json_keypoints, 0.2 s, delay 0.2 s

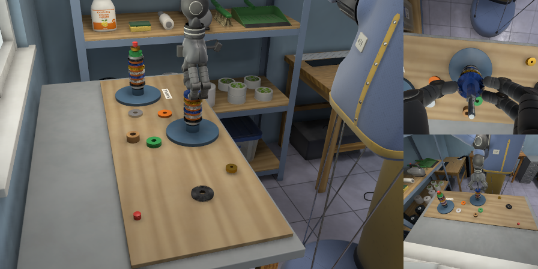R 614 -135 150, 1 1 -100, -18 98 1, 47, tips 0 -36 160, 15 33 161, -15 33 161. Base. Camera 732 974 668, -11 -85 -51, -99 12 2
{"arm": {"points": [613.6, -136.1, 269.7, 620.3, -167.7, 149.4, 608.5, -102.1, 150.0], "thumb": [0.0, -36.2, 159.9], "index": [15.2, 32.9, 160.7], "middle": [-15.2, 33.0, 160.6]}, "base": [0.0, 0.0, 0.000]}

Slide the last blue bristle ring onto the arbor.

{"arm": {"points": [613.7, -136.0, 272.7, 620.7, -169.3, 152.4, 608.2, -100.4, 153.0], "thumb": [0.0, -38.4, 164.0], "index": [15.2, 35.0, 160.7], "middle": [-15.2, 35.2, 160.6]}, "base": [0.1, 0.0, 0.000]}
